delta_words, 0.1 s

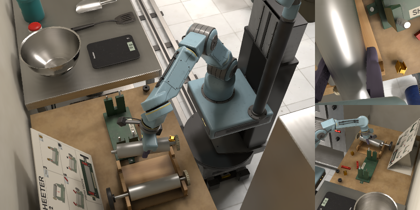R -76 1050 658, -27 96 -5, -15 1 99, 49. Camera 1197, -2 79 61, 100 2 0

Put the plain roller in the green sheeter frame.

R left 8 up 22 away 14 cw 9 tipright 1 close 9
